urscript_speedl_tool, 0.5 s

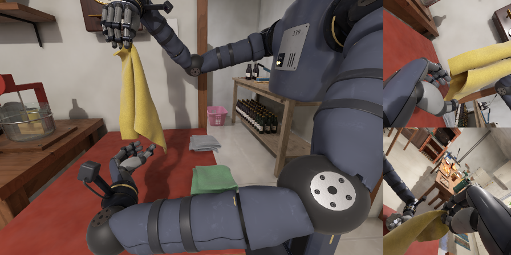R -166 -45 490, -8 92 -37, 2 -37 -93, 0, tips 17 47 122, 22 60 126, 4 50 123, -12 50 122, -28 52 110. L -135 213 427, 48 -21 85, 85 -14 -51, 39, tips 15 -20 125, 21 -74 125, 4 -74 125, -13 -75 122, -28 -77 109. Base. Camera 1161, -1 35 94, 100 3 0

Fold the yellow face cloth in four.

speedl(in_tool([0.000, 0.000, 0.000, 0.00, 0.00, 0.00]), a=5) # right
rq_move(255) # right
set_thumb([0.000, 0.000, 0.000]) # right
set_index([0.000, 0.000, 0.000]) # right
set_middle([0.000, 0.000, 0.000]) # right
set_ring([0.000, 0.000, 0.000]) # right
set_little([0.000, 0.000, 0.000]) # right
speedl(in_tool([0.006, 0.015, 0.080, 0.02, 0.02, 0.00]), a=5) # left
rq_move(154) # left
set_thumb([0.000, 0.000, 0.000]) # left
set_index([0.000, 0.002, 0.000]) # left
set_middle([0.000, 0.000, 0.000]) # left
set_ring([0.000, 0.000, 0.000]) # left
set_little([0.000, 0.000, 0.000]) # left
set_base([0.000, 0.000, 0.000])
